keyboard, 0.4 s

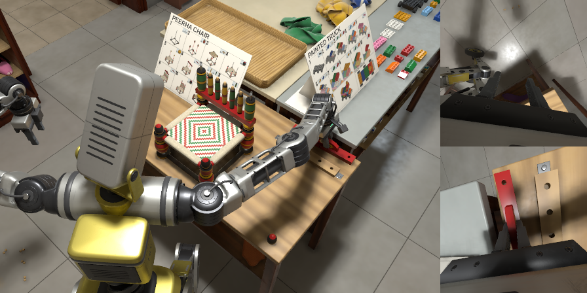R 405 1139 923, 29 96 -6, -62 14 -77, 14. L -609 1008 850, 0 100 0, 1 0 100, 54. Base. Camera 1899, 0 78 62, 100 0 0

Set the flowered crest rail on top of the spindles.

R> a32 r48 s23 k1 q14 j1 x14
